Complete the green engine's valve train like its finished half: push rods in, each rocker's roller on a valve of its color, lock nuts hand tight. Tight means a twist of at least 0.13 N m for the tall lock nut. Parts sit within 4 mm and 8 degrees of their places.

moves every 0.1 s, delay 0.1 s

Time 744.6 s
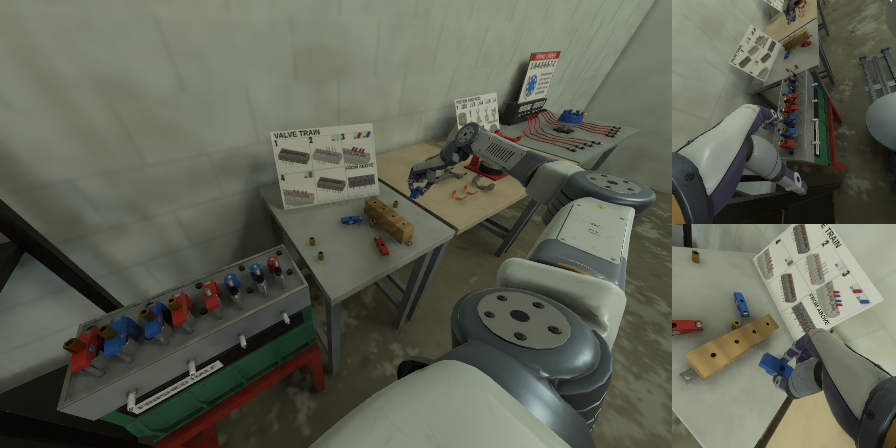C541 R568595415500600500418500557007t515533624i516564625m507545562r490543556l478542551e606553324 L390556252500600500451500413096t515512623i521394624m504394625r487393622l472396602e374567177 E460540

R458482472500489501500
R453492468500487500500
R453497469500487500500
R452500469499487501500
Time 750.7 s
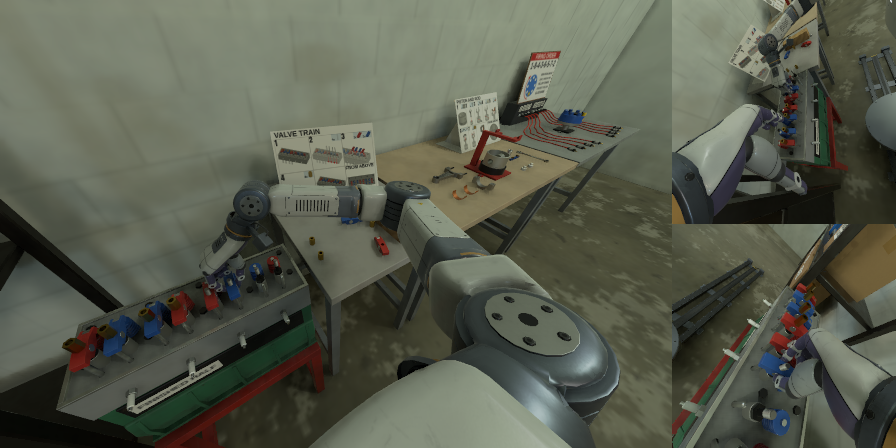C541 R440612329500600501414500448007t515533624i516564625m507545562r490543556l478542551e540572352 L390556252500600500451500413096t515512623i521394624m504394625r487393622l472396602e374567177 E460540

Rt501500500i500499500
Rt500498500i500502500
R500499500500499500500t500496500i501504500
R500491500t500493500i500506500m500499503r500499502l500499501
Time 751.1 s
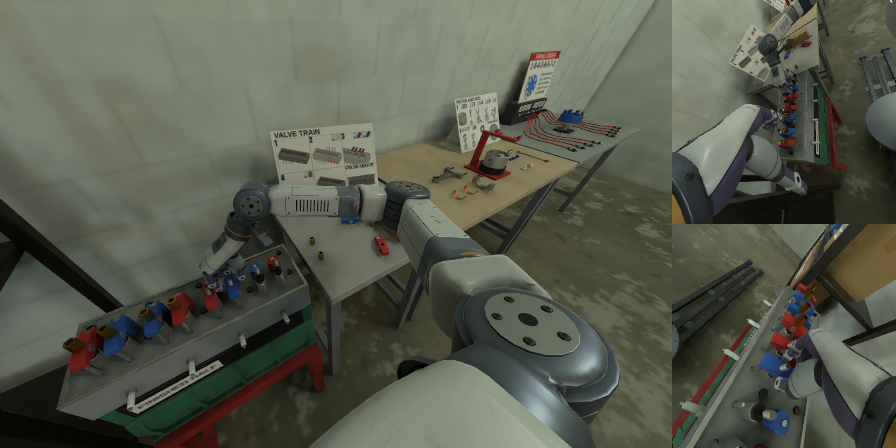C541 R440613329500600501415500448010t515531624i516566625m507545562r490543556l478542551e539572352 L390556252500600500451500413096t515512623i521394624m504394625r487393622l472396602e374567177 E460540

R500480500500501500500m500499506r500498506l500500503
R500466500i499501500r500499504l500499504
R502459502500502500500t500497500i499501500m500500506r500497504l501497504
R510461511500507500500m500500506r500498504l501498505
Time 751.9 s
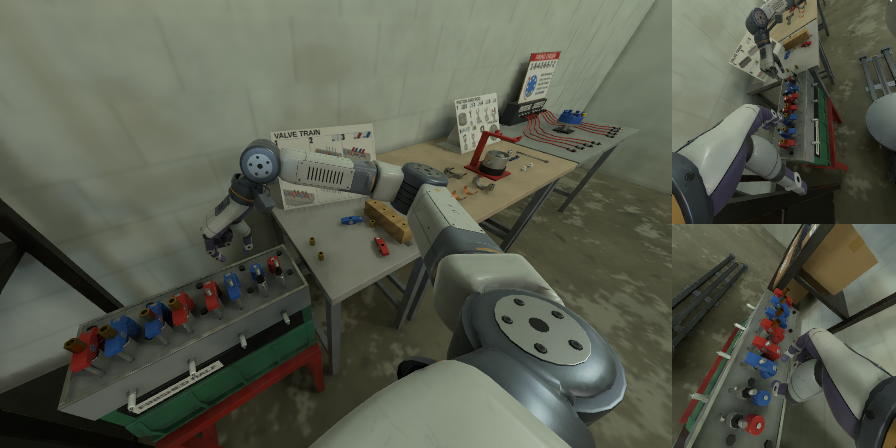C541 R449592340500600501405500470020t515523624i515572625m506544573r490540565l479539559e551562353 L390556252500600500451500413096t515512623i521394624m504394625r487393622l472396602e374567177 E460540

R527501531499519500500
R527500530500519500500
R527500530500519500500m500500501
R527500530500519500500
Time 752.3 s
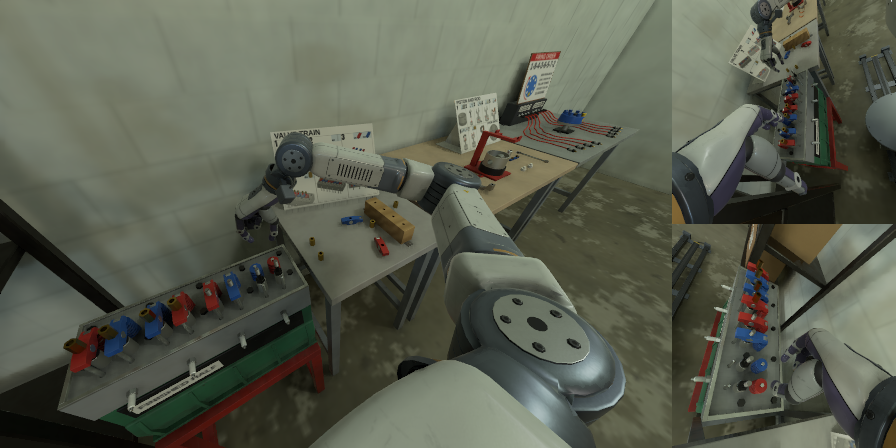C541 R459592351500600500400500494020t515523624i515572625m506544574r490540566l478539559e565561351 L390556252500600500451500413096t515512623i521394624m504394625r487393622l472396602e374567177 E460540

R527501531500520500500
R527501531500520500500e526494491
R527500531500519499500e524494491
R527499530500519499500e519495492
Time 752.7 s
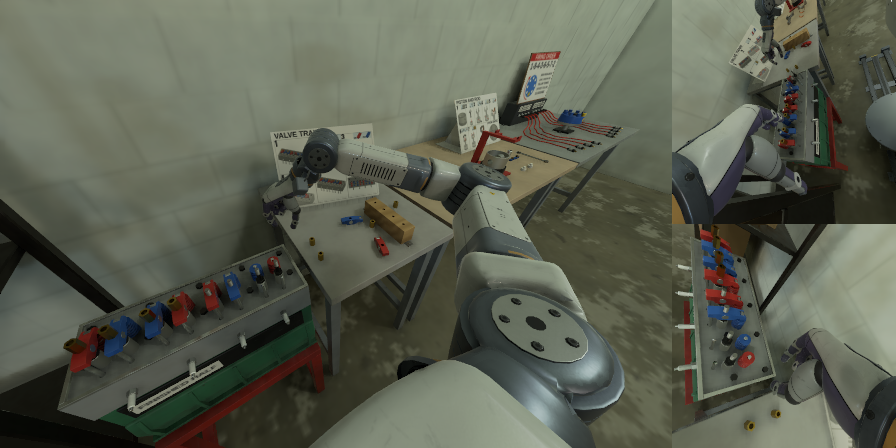C541 R471592364499600500403499523020t515523624i515572625m506544574r490540566l478539559e576559347 L390556252500600500451500413096t515512623i521394624m504394625r487393622l472396602e374567177 E460540

R527500530500519500500e520497491
R528500531501519500500e519496491
R527500531500519500500
R527500530500519500500
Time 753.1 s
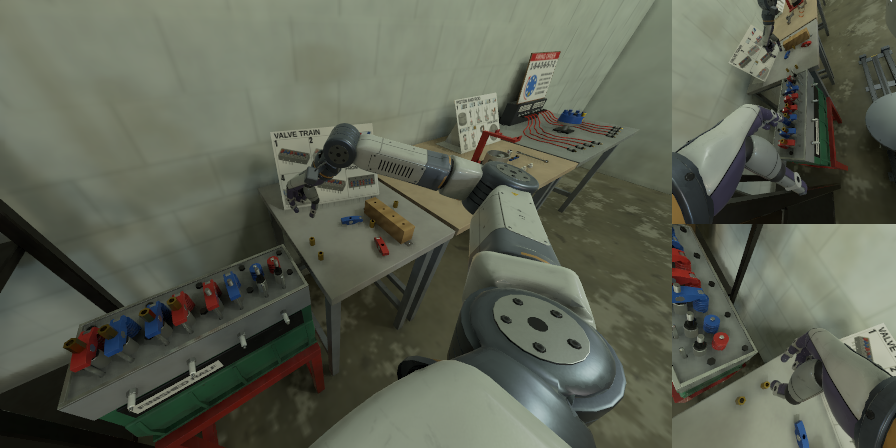C541 R484592379499600500415500552020t515523624i515572625m506544574r490540566l478539559e583558343 L390556252500600500451500413096t515512623i521394624m504394625r487393622l472396602e374567177 E460540

R527500531500520499500
R527500531500520499500
R526500530500519500500
R527500530501519500500
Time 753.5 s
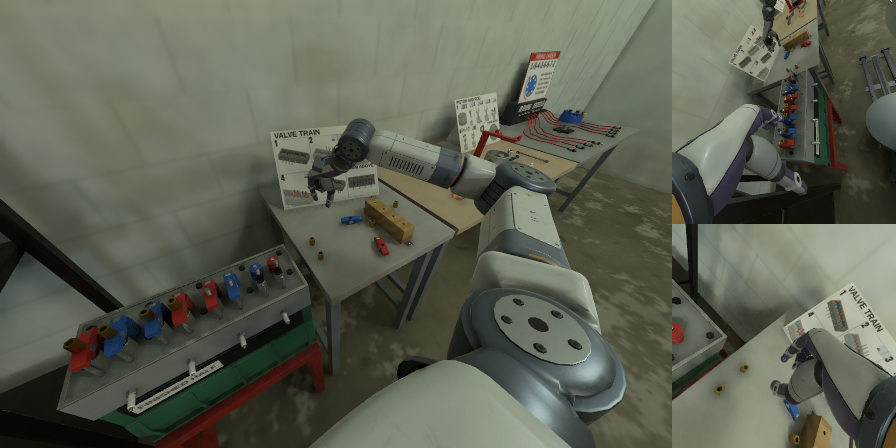C541 R494592390500600499431500572020t515523624i515572625m506544574r490540566l478539559e587557341 L390556252500600500451500413096t515512623i521394624m504394625r487393622l472396602e374567177 E460540

R528500530501519500500
R527500530500519500500
R527502530500519499500
R527508531500519499500
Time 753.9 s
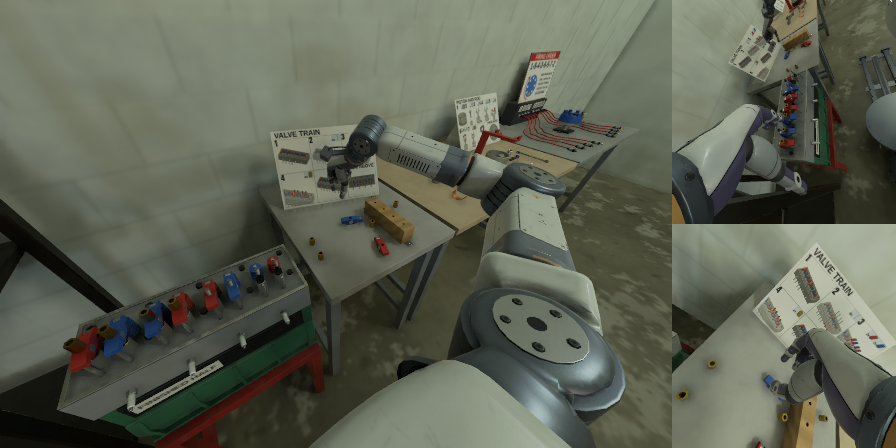C541 R506592403499600500453500588020t515523624i515572625m506544574r490540566l478539559e588557340 L390556252500600500451500413096t515512623i521394624m504394625r487393622l472396602e374567177 E460540

R525517529500518500500
R518529521501514500500
R511539512501508499500
R505545505
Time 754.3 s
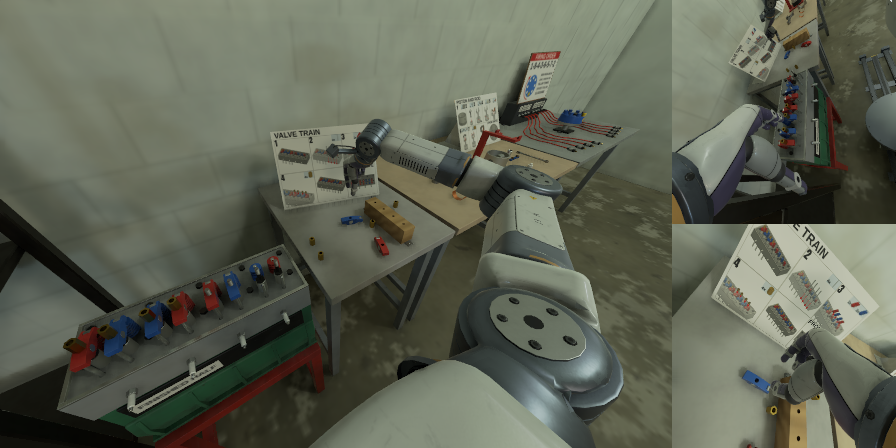C541 R515601414500600500475500597020t515523624i515572625m506544574r490540566l478539559e588560340 L390556252500600500451500413096t515512623i521394624m504394625r487393622l472396602e374567177 E460540

R501545502500501500500e501505499
R500541500
R500533500
R500521499
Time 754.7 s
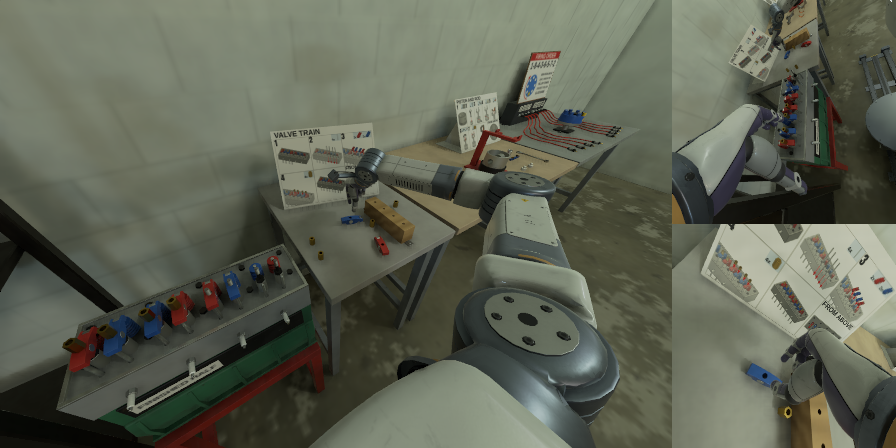C541 R516619415500600500477500597020t515523624i515572625m506544574r490540566l478539559e587562341 L390556252500600500451500413096t515512623i521394624m504394625r487393622l472396602e374567177 E460540

R500508500
R500501500
hold
hold
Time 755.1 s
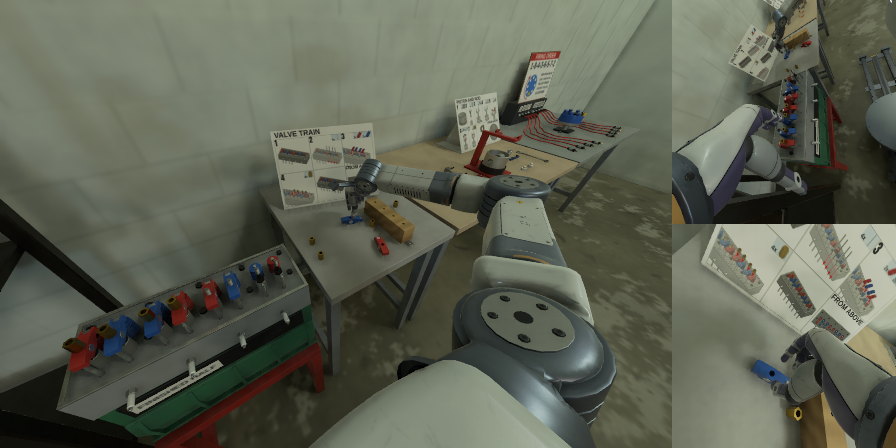C541 R516623415500600500477500597020t515523624i515572625m506544574r490540566l478539559e587563341 L390556252500600500451500413096t515512623i521394624m504394625r487393622l472396602e374567177 E460540

R500501500
hold
R500500500
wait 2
R501509500
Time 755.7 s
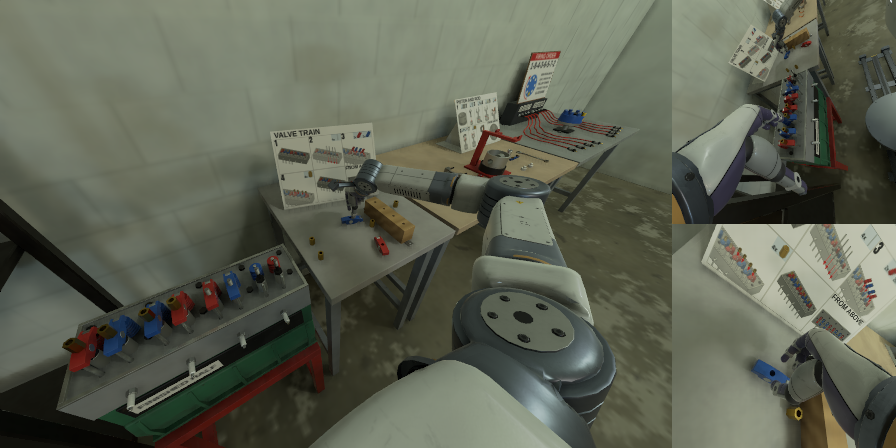C541 R516623415500600500477500597020t515523624i515572625m506544574r490540566l478539559e587563341 L390556252500600500451500413096t515512623i521394624m504394625r487393622l472396602e374567177 E460540

R501517500
R501520500
R500516500
R500510500
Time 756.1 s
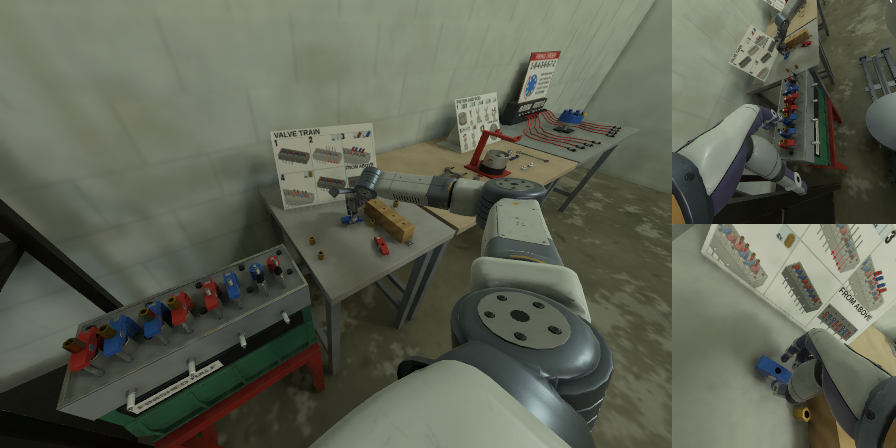C541 R516630415500600500477500597020t515523624i515572625m506544574r490540566l478539559e586564341 L390556252500600500451500413096t515512623i521394624m504394625r487393622l472396602e374567177 E460540

hold
hold
Rt500504500i500495500
hold
Rt500504500i500495500
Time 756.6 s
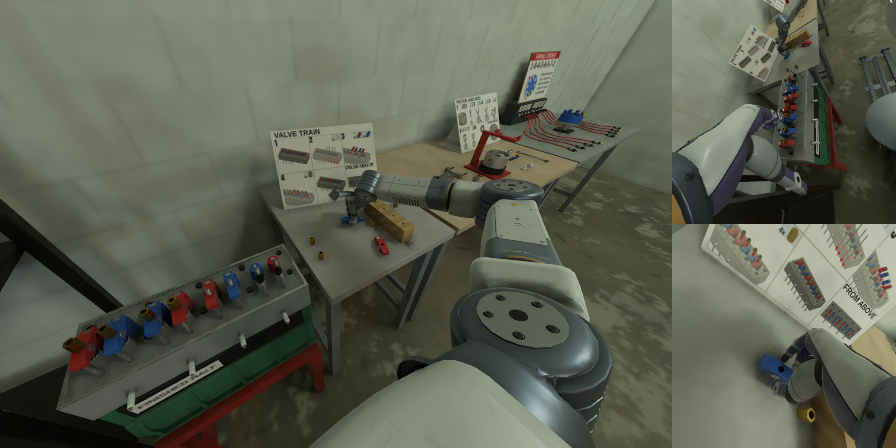C541 R516631415500600500477500597017t515524624i515570625m506544574r490540566l478539559e586565341 L390556252500600500451500413096t515512623i521394624m504394625r487393622l472396602e374567177 E460540

Rt500504500i500495500
Ri500495500
Rt500503500i500495500
Rt500498500i500495500
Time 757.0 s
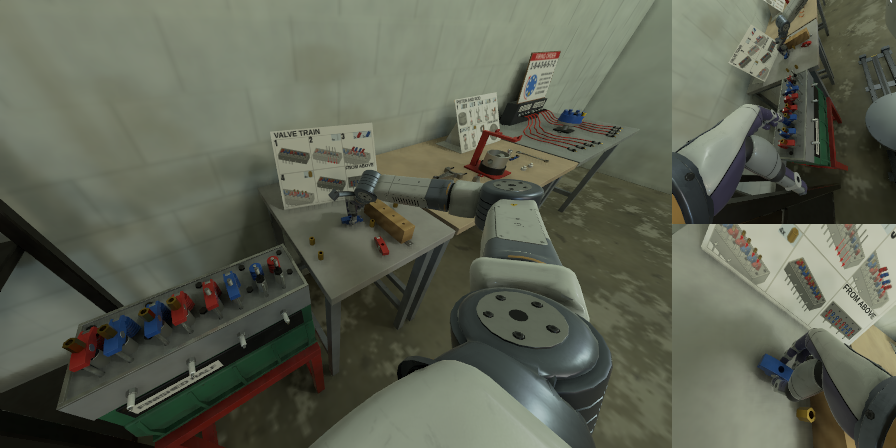C541 R516631415500600500477500597010t515528624i516564626m506544574r490540566l478539559e586565341 L390556252500600500451500413096t515512623i521394624m504394625r487393622l472396602e374567177 E460540

Rt500503499i500496499
Rt501511497i501489496m500500497r500501498l501500499
Rt502520494i503484493r500500497l501500497
Rt502521494i503483494m500500497r500500497
Ri503483494m500500497r500500497l501500497
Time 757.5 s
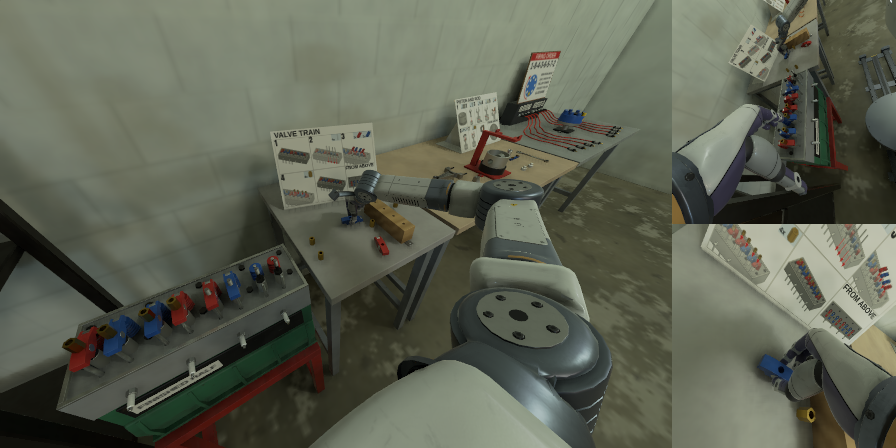C541 R516631415500600500477500597008t515529624i516561625m506544572r490540563l479539557e586565341 L390556252500600500451500413096t515512623i521394624m504394625r487393622l472396602e374567177 E460540

Rm500500497r500500497
Ri503482493m500500497r500500497l500501498
Rm500500497r500500497l500500498
R500498500
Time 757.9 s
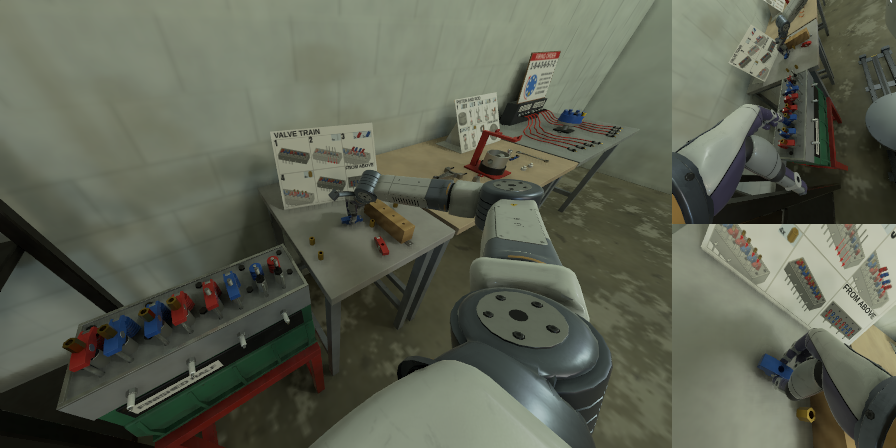C541 R516631415500600500477500597008t515530624i516561625m506544568r490540560l479540554e586565341 L390556252500600500451500413096t515512623i521394624m504394625r487393622l472396602e374567177 E460540

R500490499m500500497r500501497l500501498
R500478500
R500464500m500500497
R500452500
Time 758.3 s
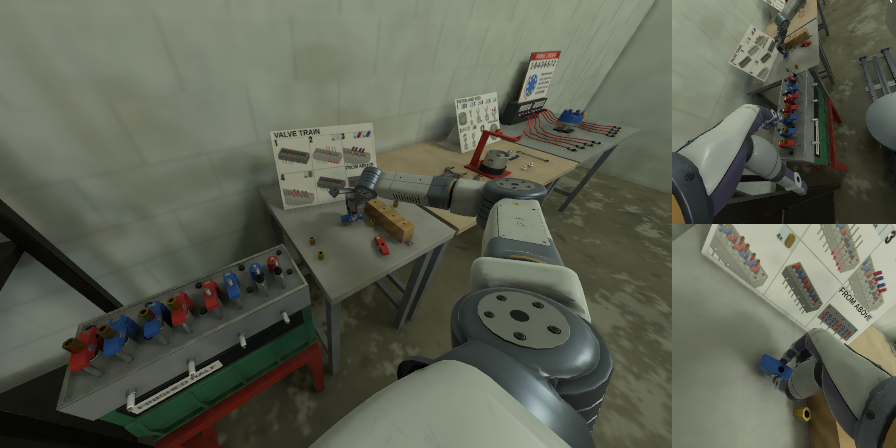C541 R516622414500600500477500597008t515530624i517561625m506544565r490541557l479541552e588563340 L390556252500600500451500413096t515512623i521394624m504394625r487393622l472396602e374567177 E460540

R500446499m500501498r499501499l500501499
R498444498500498500500
R493447492500494500500
R487453485500489500500r500502499e500488501
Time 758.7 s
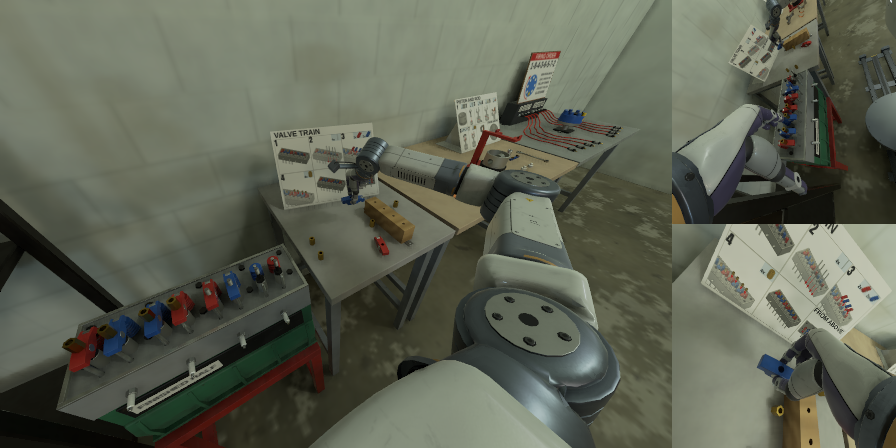C541 R515602414500600500475500597008t515530624i517561625m506545563r490541556l478542551e589559340 L390556252500600500451500413096t515512623i521394624m504394625r487393622l472396602e374567177 E460540

R482467478500485500500
R480481475500483500500
R479493474500482500500
R478497474500481500500
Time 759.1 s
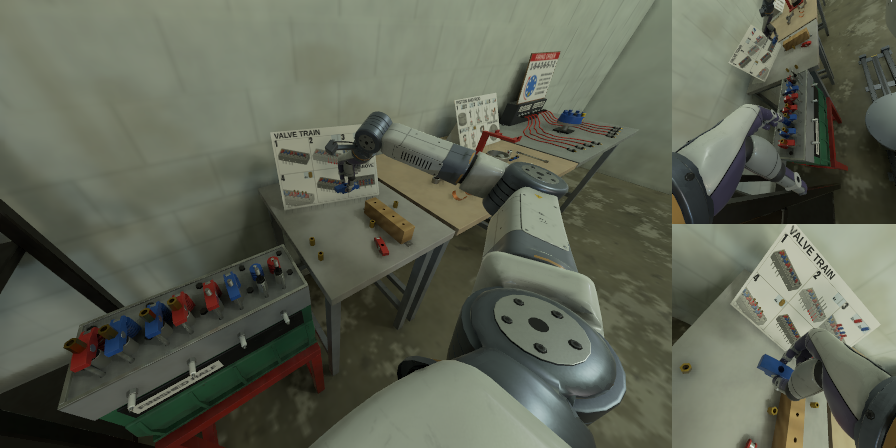C541 R507590403500600501451499587008t515530624i517561625m506545563r490543556l478542551e589557340 L390556252500600500451500413096t515512623i521394624m504394625r487393622l472396602e374567177 E460540

R477500473499481500500
R477499473499481500500
R478499473500481500500
R478499473500481501500
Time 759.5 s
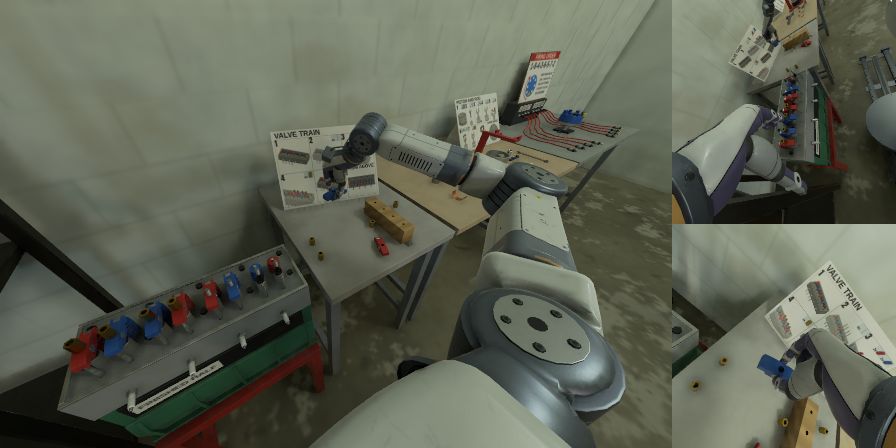C541 R498590393500600500431500572008t515530624i517561625m506545563r490543556l478542551e588557340 L390556252500600500451500413096t515512623i521394624m504394625r487393622l472396602e374567177 E460540

R478499473500482501500t504519494
R478499473500482500500
R478499473500481500500
R478499473499481500500
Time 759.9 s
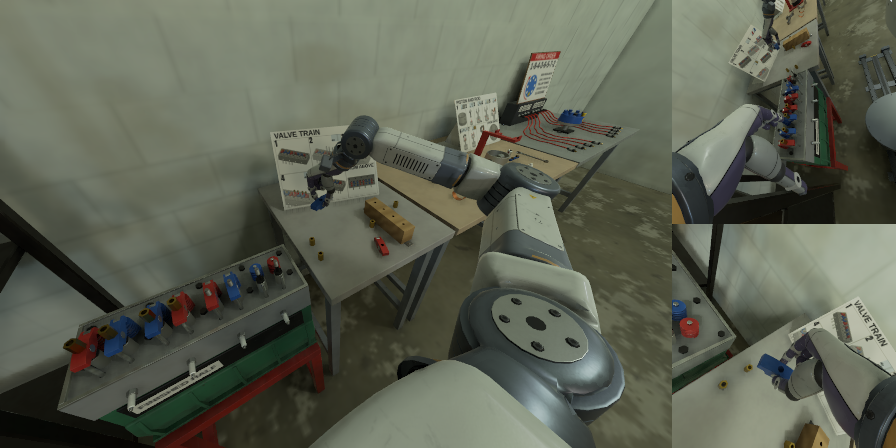C541 R488590380500600501412499548008t516530624i517561625m506545563r490543556l478542551e586558342 L390556252500600500451500413096t515512623i521394624m504394625r487393622l472396602e374567177 E460540

R478498473499481500500e488500507
R478498473500481500500e488498507
R478498474500482500500
R478499473500482500500
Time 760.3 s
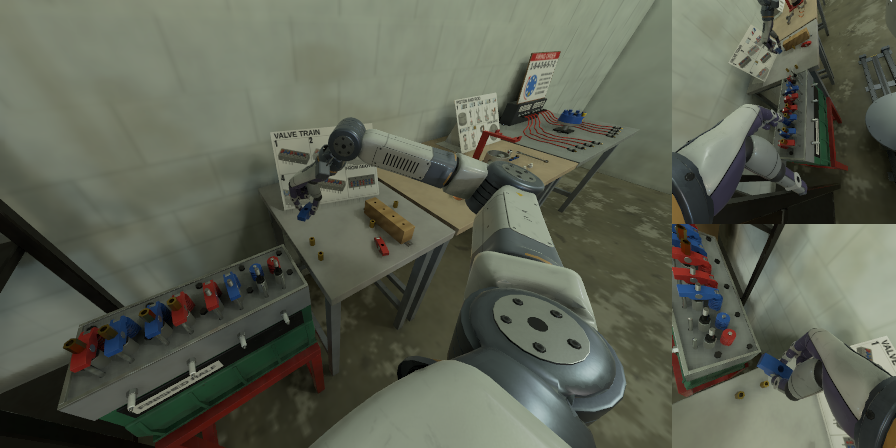C541 R480589370500600501403500525008t517530624i517561625m506545563r490543556l478542551e580558345 L390556252500600500451500413096t515512623i521394624m504394625r487393622l472396602e374567177 E460540

R477499473500481501500
R478499473500481500500
R478499473500481500500
R478499473500481500500
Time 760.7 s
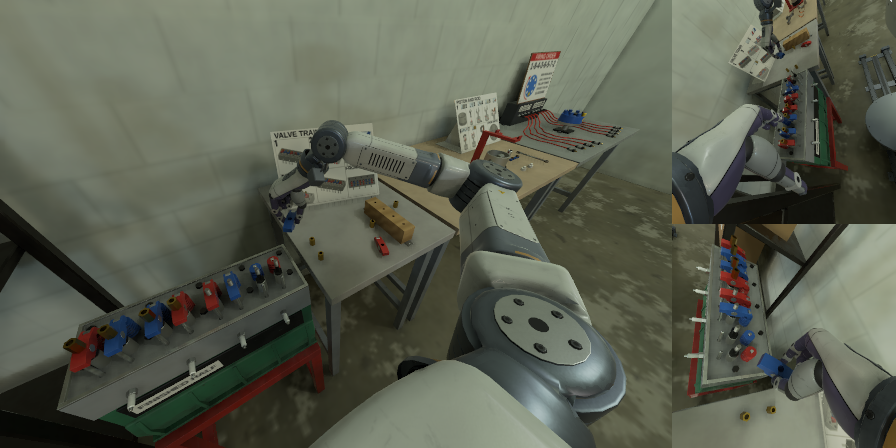C541 R470589358500600501400500498008t517530624i517561625m506545563r490543556l478542551e571559349 L390556252500600500451500413096t515512623i521394624m504394625r487393622l472396602e374567177 E460540

R478499474499482500500
R478498473499482500500
R478498473500481500500e473500507
R479500474500482500500e472500506
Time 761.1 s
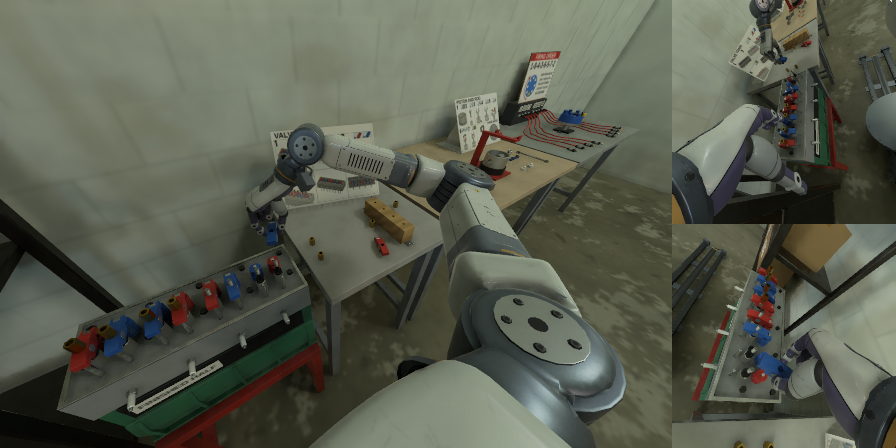C541 R460588345500600501406500467008t517530624i517561625m506545563r490543556l478542551e560561352 L390556252500600500451500413096t515512623i521394624m504394625r487393622l472396602e374567177 E460540

R481505477500484500500e476504504
R485512482500487500500e480507503
R491517489500492500500t501519494e489508501
R496520495e497508500
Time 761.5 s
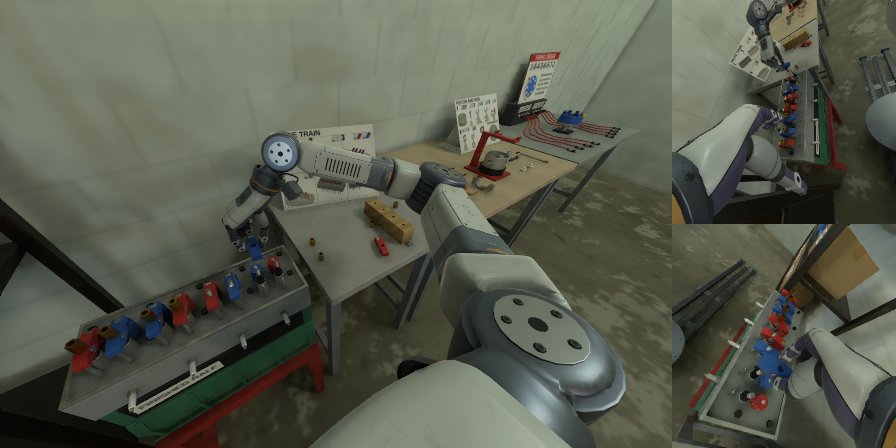C541 R454591338500600501413500450008t517530624i517561625m506545563r490543556l478542551e552563353 L390556252500600500451500413096t515512623i521394624m504394625r487393622l472396602e374567177 E460540

R498519499500499501500
R500518499
R500511500
R500505500
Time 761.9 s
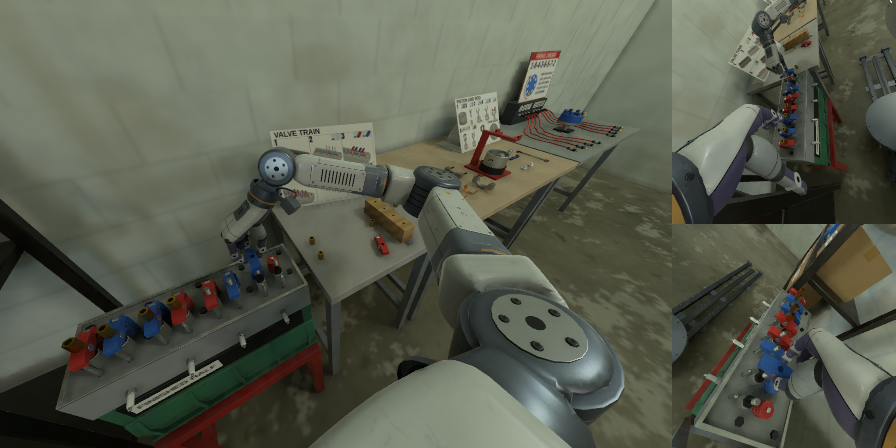C541 R453599337499600501414500449008t516530624i517561625m506545563r490543556l478542551e552565353 L390555252500600500451500413096t515512623i521394624m504394625r487393622l472396602e374567177 E460540

R500502500
hold
hold
hold
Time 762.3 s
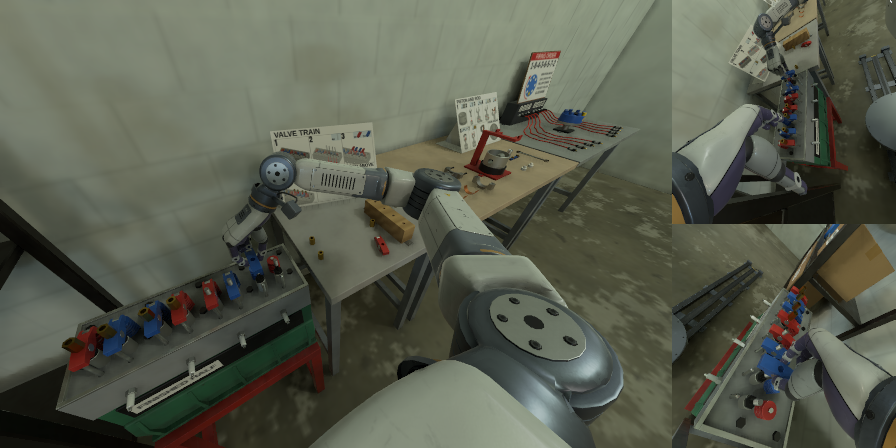C541 R453600337499600501414500449008t516530624i517561625m506545563r490543556l478542551e552565353 L390555252500600500451500413096t515512623i521394624m504394625r487393622l472396602e374567177 E460540

hold
R500502500501500499500
R500505501
R500506500501500499500
R500505500
R500504500
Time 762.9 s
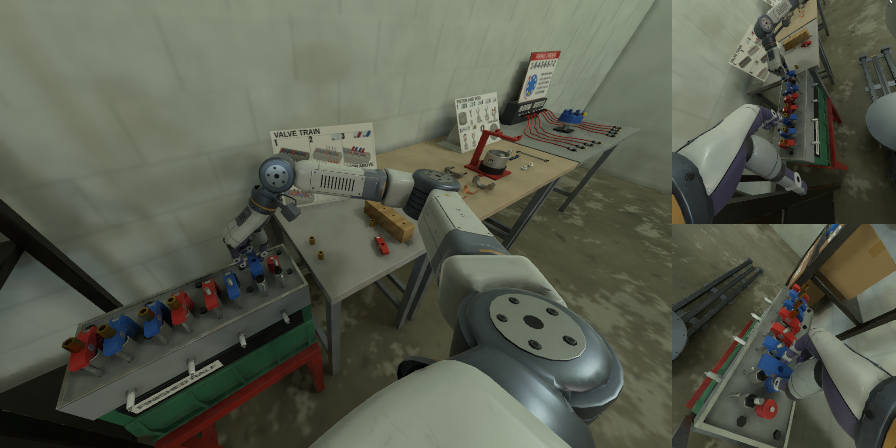C541 R453602337500600502414501449008t516530624i517561625m506545563r490543556l478542551e552566353 L390555252500600500451500413096t515512623i521394624m504394625r487393622l472396602e374567177 E460540

R500504500
hold
R500501500
hold
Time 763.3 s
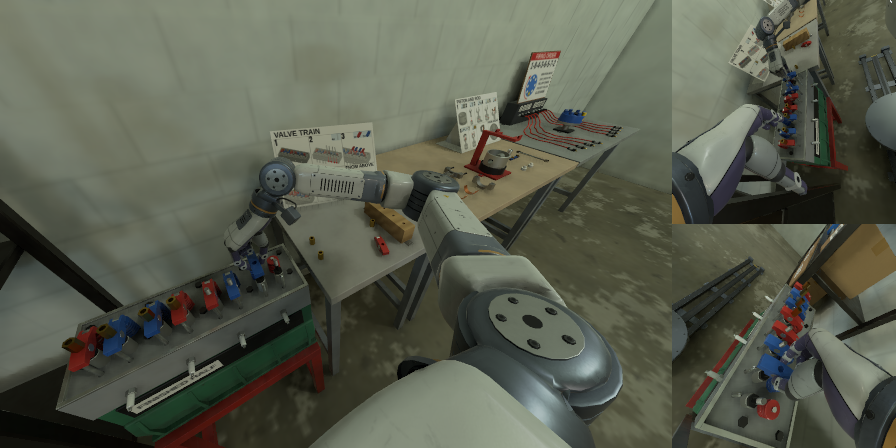C541 R453603337500600502414501449008t516530624i517561625m506545563r490543556l478542551e552566352 L390555252500600500451500413096t515512623i521394624m504394625r487393622l472396602e374567177 E460540

hold
hold
R500507500
R500514500
R500517500
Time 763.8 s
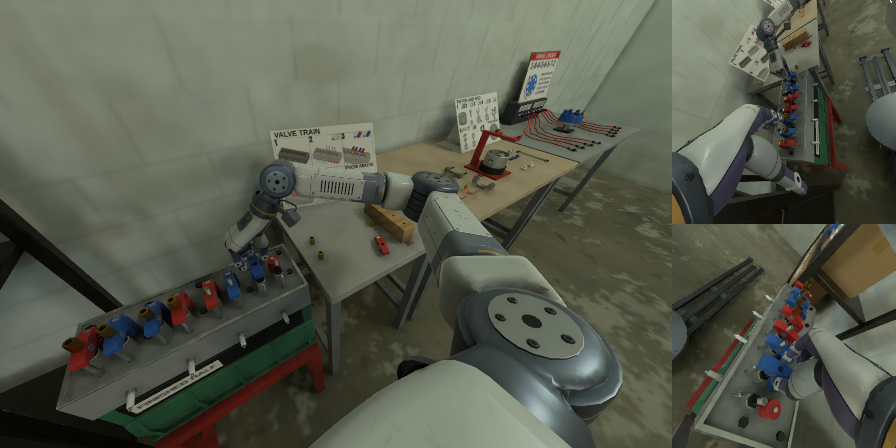C541 R453607337500600502414501449008t516530624i517561625m506545563r490543556l478542551e552568352 L390555252500600500451500413096t515512623i521394624m504394625r487393622l472396602e374567177 E460540

R500516500
R500511500
R500506499
R500503500
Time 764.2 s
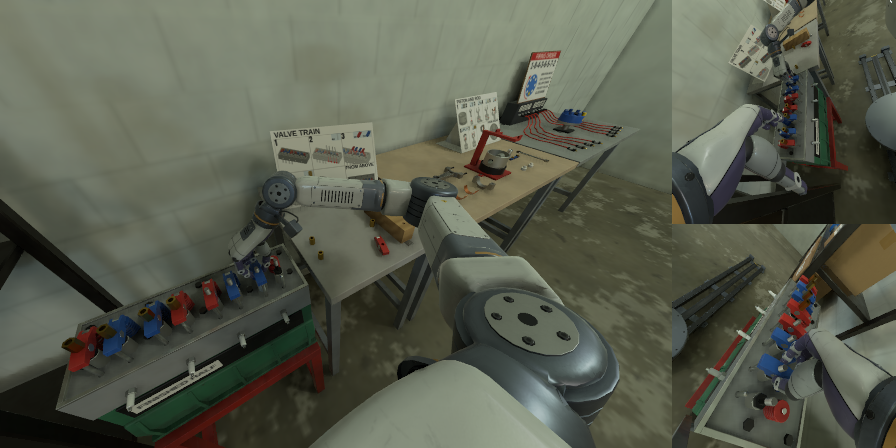C541 R453611337500600502414501449008t516530624i517561625m506545563r490543556l478542551e553570352 L390555252500600500451500413096t515512623i521394624m504394625r487393622l472396602e374567177 E460540

R500502500
R500501500
hold
R500501500
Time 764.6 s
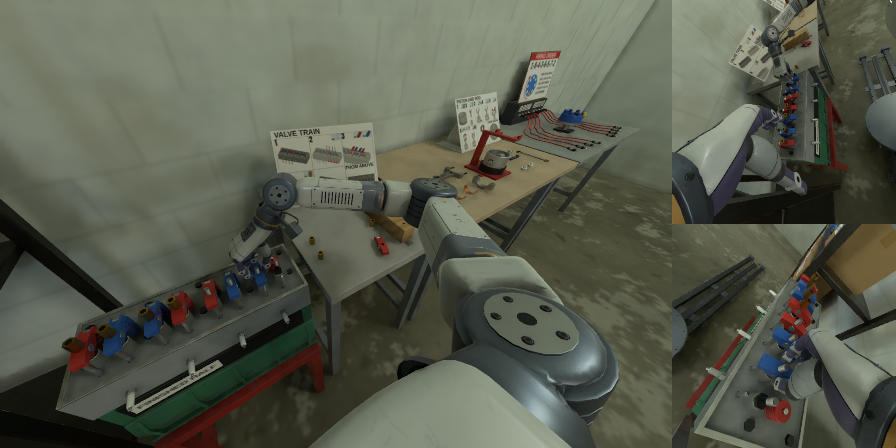C541 R453612337500600502414501449008t516530624i517561625m506545563r490543556l478542551e553570352 L390555252500600500451500413096t515512623i521394624m504394625r487393622l472396602e374567177 E460540

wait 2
Rt502515496i501487496
R500501500500499500500t501505499i500495499
Rt500499500i500501500
R500500500t500497500i501503500
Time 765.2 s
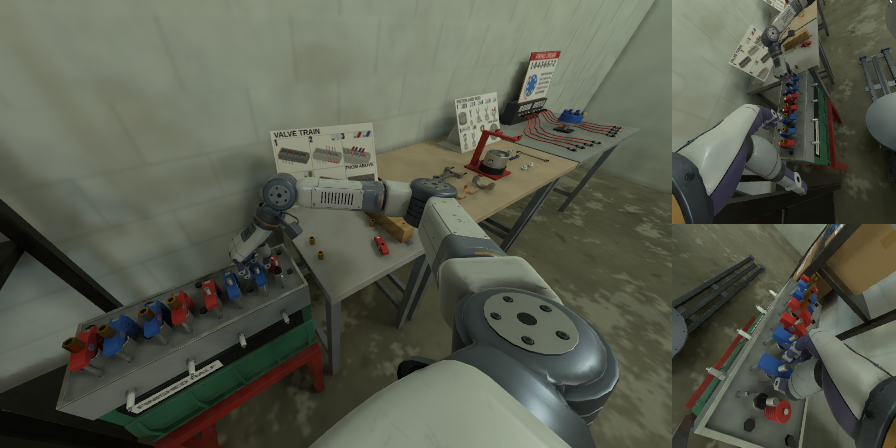C541 R453612337500600502415501448010t516529624i516562625m506545563r490543556l478542551e553570352 L390555252500600500451500413096t515512623i521394624m504394625r487393622l472396602e374567178 E460540

R500492500t500495500i500505500
R500480500500501500500t500495500i500507500m500498504r500498504l500499501
R500466500t500497500i499505500m500498507r500499504l501498505
R503459501t500498500i499504500m500498507r500498507l500499504e500482502
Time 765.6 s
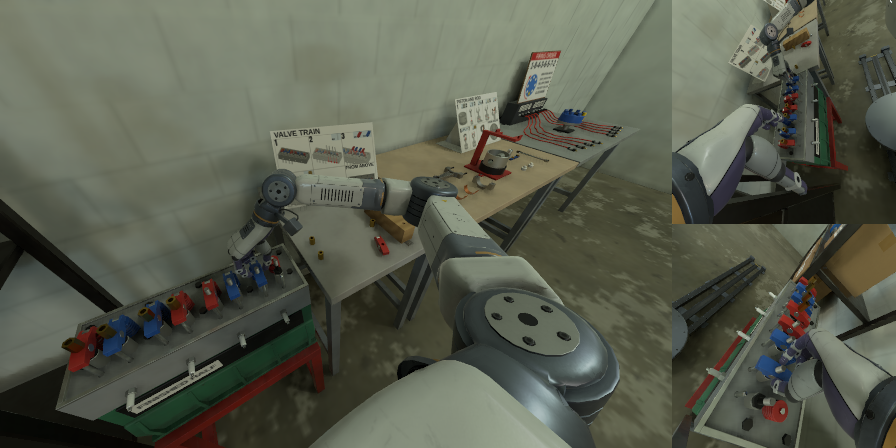C541 R453607337500600502414501449017t515524624i516568625m506544565r490542558l478541552e552568352 L390555252500600500451500413096t515512623i521394624m504394625r487393622l472396602e374567177 E460540

R516461508500501500500m500500506l500499503e514481500
R531469516500503500500m500500502r500500503l500500502e529484497
R544483521499505500500m500500502r500500502e543492492
R550493524499506500500m500500502r500500502l500500502e549496487
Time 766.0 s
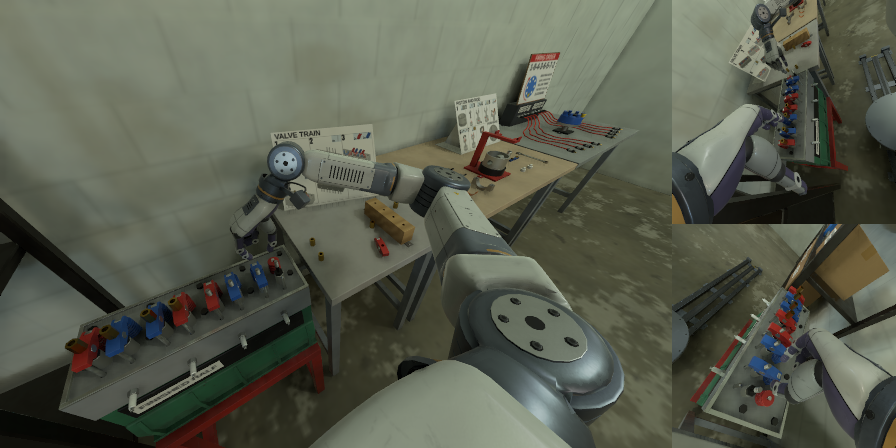C541 R461593342500600502413501451019t515523624i516571625m506543572r490541563l478540556e563562351 L390556252500600500451500413096t515512623i521394624m504394625r487393622l472396602e374567177 E460540

R553500525499506500500e551495483
R552501525500505500500m500501502r500500502l500500502
R552500526500505499500
R551500526499505499500l501500501
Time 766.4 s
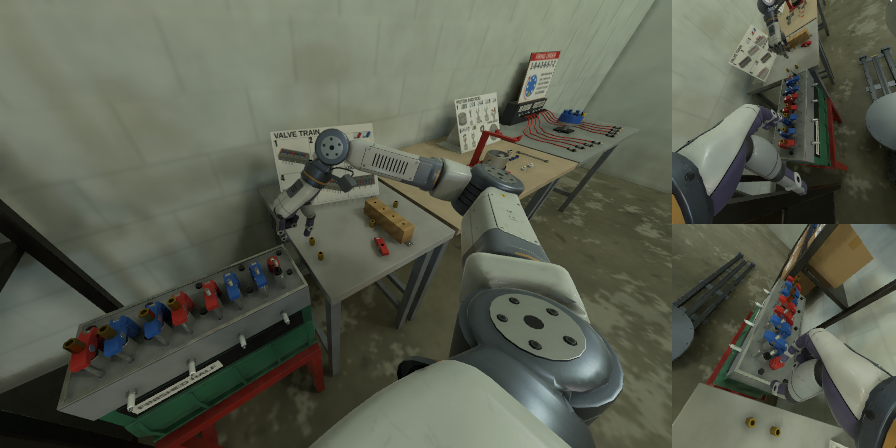C541 R483592352499600502409500459019t515523624i516571625m506543574r490540566l478540558e583560343 L390556252500600500451500413096t515512623i521394624m504394625r487393622l472396602e374567177 E460540

R552500526499506500500
R552501525500506500500
R552500525500505499500
R551500525499505499500
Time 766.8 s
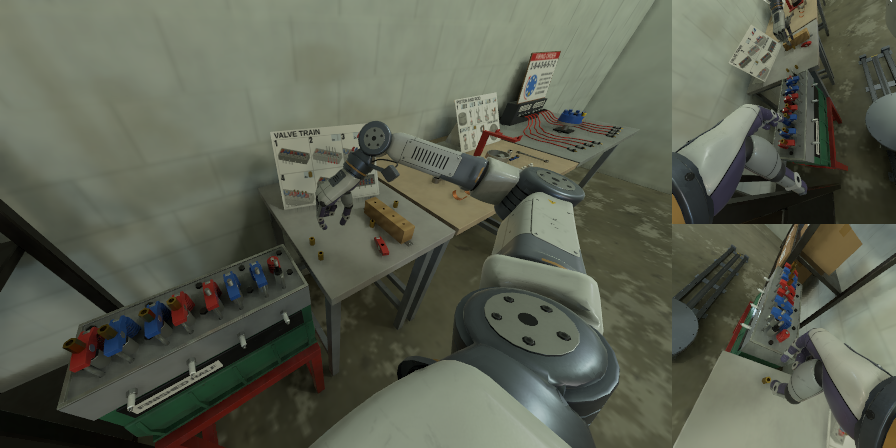C541 R506592363500600501406500467019t515523624i516571625m506544574r490541566l479540559e598556333 L390556252500600500451500413096t515512623i521394624m504394625r487393622l472396602e374567177 E460540

R551500525499506500500
R551502525500506500500
R549509524500505499500
R544518522500504499500
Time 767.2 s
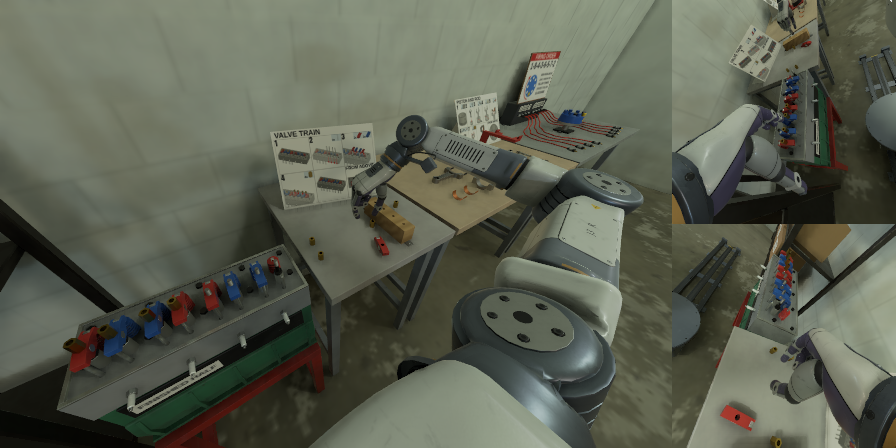C541 R528592374499600500403500475019t515523624i516571625m506544574r490541566l479540559e606552325 L390556252500600500451500413096t515512623i521394624m504394625r487393622l472396602e374567177 E460540

R531530516500503500500
R518539509500502500500
R508544504
R502544501
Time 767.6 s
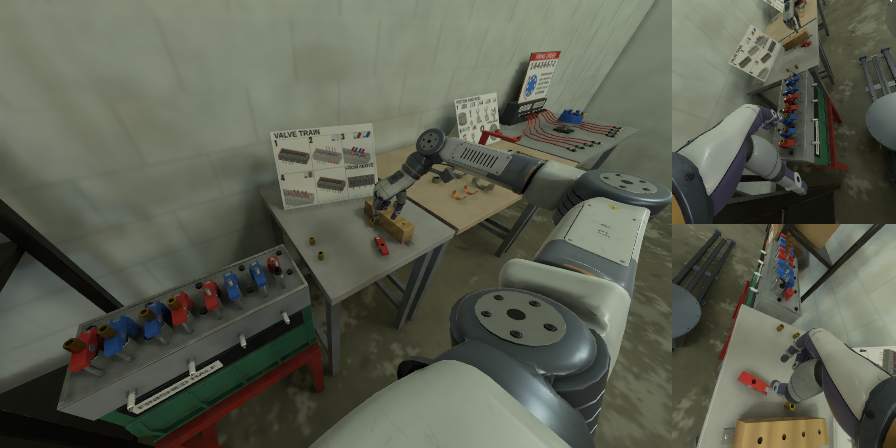C541 R540608380500600500402500479019t515523624i516571625m506544574r490541566l479540559e608552323 L390556252500600500451500413096t515512623i521394624m504394625r487393622l472396602e374567177 E460540

R500540500
R500533500
R500520500
R499509499
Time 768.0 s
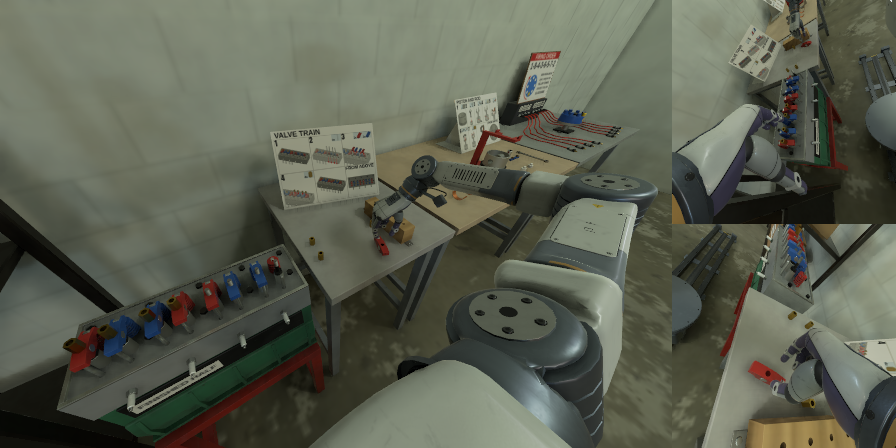C541 R540622380500600500402500478019t515523624i516571625m506544574r490541566l479540559e607553324 L390556252500600500451500413096t515512623i521394624m504394625r487393622l472396602e374567177 E460540

hold
R500500500
hold
hold
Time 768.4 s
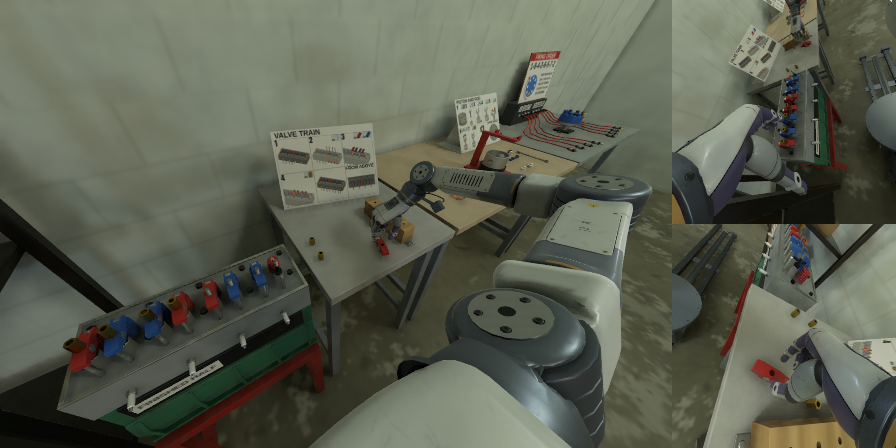C541 R540623380500600500402500478019t515523624i516571625m506544574r490541566l479540559e607553324 L390556252500600500451500413096t515512623i521394624m504394625r487393622l472396602e374567177 E460540

R500500500
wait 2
R499509500
R499518500
R499521500
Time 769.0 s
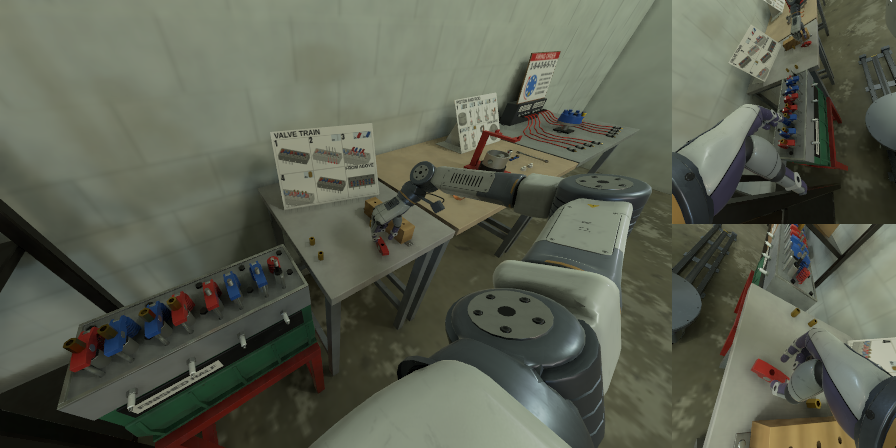C541 R539625380500600500402500479019t515523624i516571625m506544574r490541566l479540559e606554325 L390556252500600500451500413096t515512623i521394624m504394625r487393622l472396602e374567177 E460540

R500517500
R500509500
hold
hold
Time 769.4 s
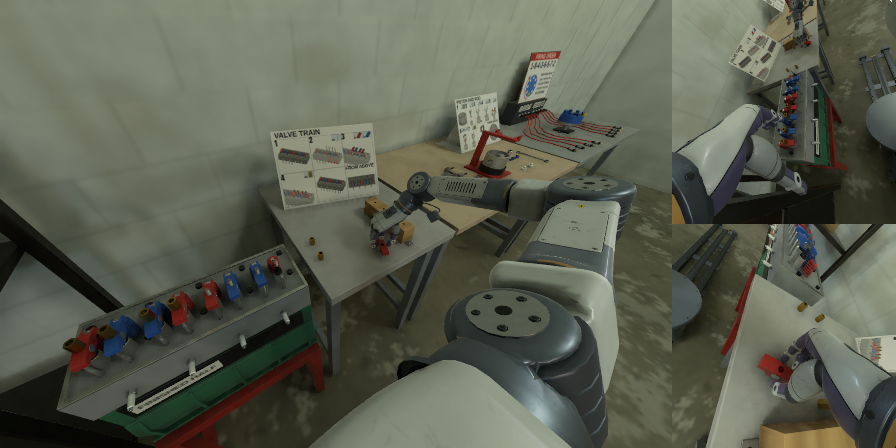C541 R539631380500600500402500478019t515523624i516571625m506544574r490541566l479540559e605555326 L390556252500600500451500413096t515512623i521394624m504394625r487393622l472396602e374567177 E460540

Rt500505500i500495500
hold
Ri500495500
Rt500504500i500495500
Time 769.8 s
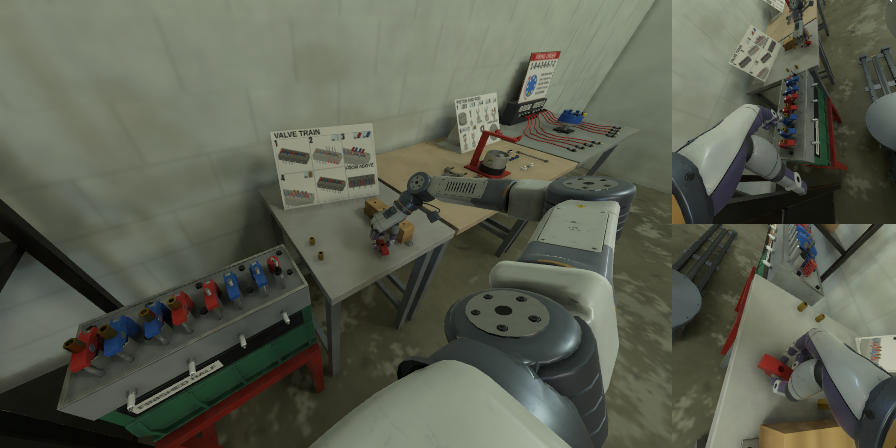C541 R539631380500600500402500478013t516527624i516567626m506544574r490541566l479540559e605555326 L390556252500600500451500413096t515512623i521394624m504394625r487393622l472396602e374567177 E460540

Rt500504500i500495500
Ri500495500
Rt499500500i500498500
Rt500507498i501492497m500500499r500500498
Rt501515495i502485494m500500497r500500497l500500498
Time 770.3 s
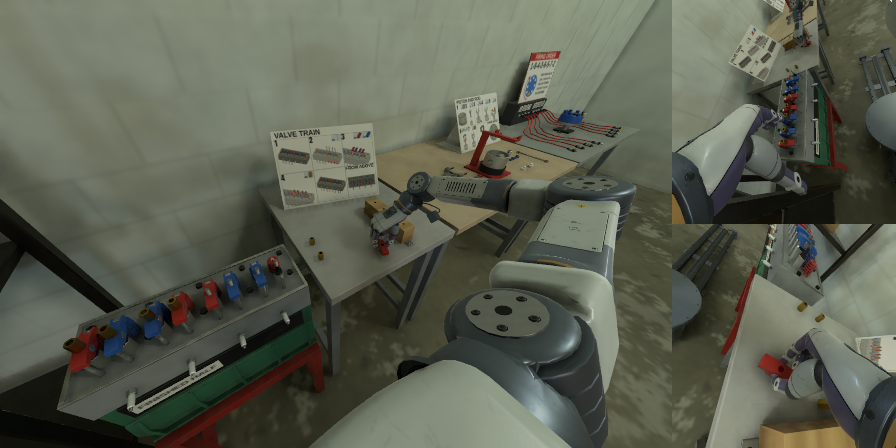C541 R539631380500600500402500478010t515529625i516563626m506544574r490541566l479540559e605555326 L390556252500600500451500413096t515512623i521394624m504394625r487393622l472396602e374567177 E460540

Rt502521493i503481493
Rm500500497r500500497l501500497
Rm500500497r500500497
Rt502519494m500500497r500500497l501501498
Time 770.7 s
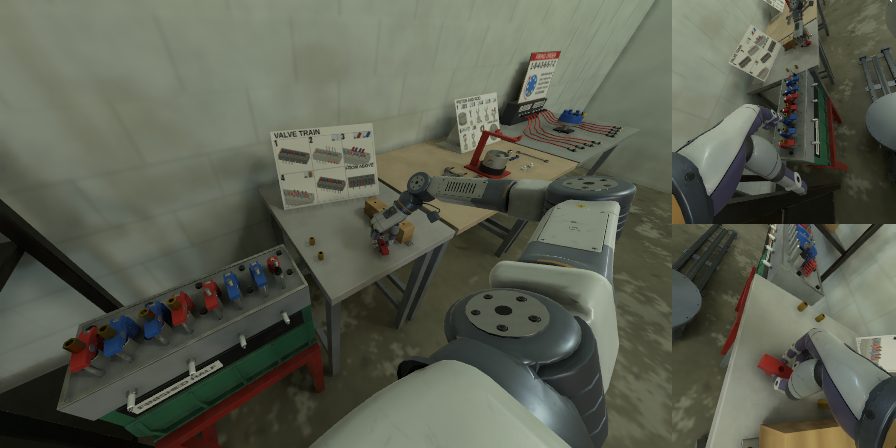C541 R539631380500600500402500479007t515531624i516562625m506544571r490540563l479540556e605555326 L390556252500600500451500413096t515512623i521394624m504394625r487393622l472396602e374567177 E460540

Rm500500497r500500497l500500498
R500500500
R500498500m500500497r500501497l500500498
R500490500
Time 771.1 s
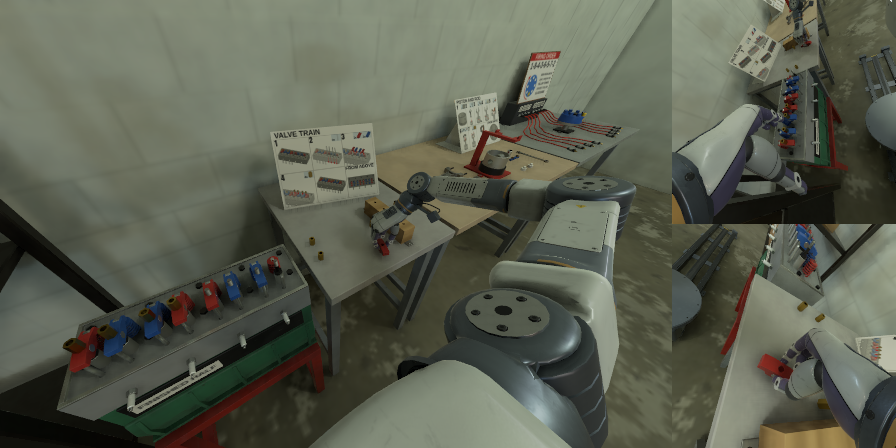C541 R539630380500600500402500478007t515531624i516562625m506544566r490541559l479540553e605555326 L390556252500600500451500413096t515512623i521394624m504394625r487393622l472396602e374567177 E460540

R500479500m500500497r500501498l500501498
R500465500
R499453500m500501498r499501498
R499447499
